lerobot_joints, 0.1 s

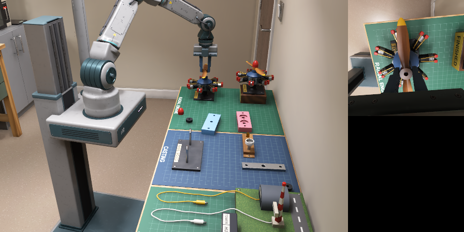R joints -80 41 -43 93 31 59 110, 402 427 945, 0 0 -100, 99 14 0, 25. Torso joints 501. Base. Camera 692 -1147 1530, -24 85 -47, 96 27 -1
{"j1.pos": -80.4, "j2.pos": 40.8, "j3.pos": -43.0, "j4.pos": 92.8, "j5.pos": 31.1, "j6.pos": 58.9, "j7.pos": 110.2, "grip.pos": 23, "t1.pos": 501.2, "forward.pos": 0.0, "left.pos": 0.0, "turn_left.pos": 0.0}

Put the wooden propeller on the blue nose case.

{"j1.pos": -80.3, "j2.pos": 41.1, "j3.pos": -42.8, "j4.pos": 92.9, "j5.pos": 31.3, "j6.pos": 58.5, "j7.pos": 110.0, "grip.pos": 0, "t1.pos": 501.2, "forward.pos": -0.2, "left.pos": 0.0, "turn_left.pos": 0.0}
